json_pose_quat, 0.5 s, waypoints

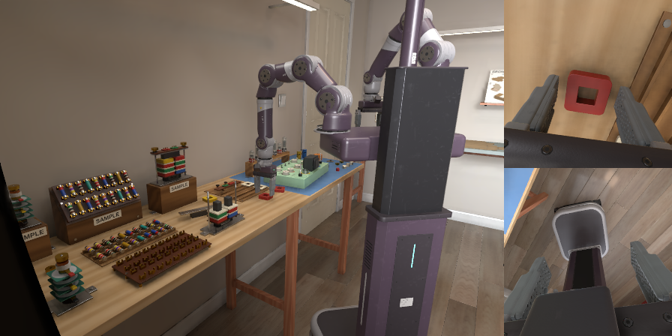R 335 -101 303, 0 0 -100, 0 -100 0, 94. L 291 391 35, 0 0 -100, 67 74 -1, 65. Base. Camera -1019 647 498, 96 -15 -26, -15 -99 0
{"right": {"position": [0.335, -0.101, 0.303], "rotation": [0.001, 1.000, 0.000, 0.000], "gripper": 0.094}, "left": {"position": [0.291, 0.391, 0.035], "rotation": [0.002, -0.358, -0.934, 0.002], "gripper": 0.065}, "base": [0.000, 0.000, 0.000]}

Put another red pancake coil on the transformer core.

{"right": {"position": [0.335, -0.102, 0.303]}, "left": {"position": [0.294, 0.390, 0.017], "rotation": [0.000, -0.358, -0.934, -0.002]}}
